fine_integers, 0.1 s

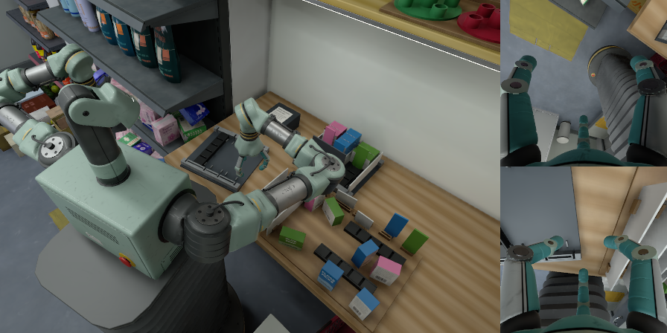R 437 -88 94, 0 1 -100, -59 -81 -1, 70, tips 0 -43 146, 37 21 146, -37 21 147. L 272 401 205, 0 0 -100, 68 -74 0, 142, tips 0 82 147, 71 -41 147, -71 -41 147. Base. Camera -200 -450 929, 57 32 -75, 50 -87 1
43710,-8795,9363,-29822,9688,-25,6964,0,-4272,14647,3694,2148,14650,-3736,2129,14695,27246,40067,20476,29246,11413,9,14210,0,8195,14660,7106,-4107,14654,-7107,-4107,14653,0,0,0

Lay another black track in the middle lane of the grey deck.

41804,-15685,10134,-28942,12342,-13,6956,0,-4221,14628,3683,2150,14730,-3750,2126,14688,27251,40071,20472,29265,11413,10,14210,0,8202,14656,7109,-4106,14653,-7109,-4104,14653,10,4,1
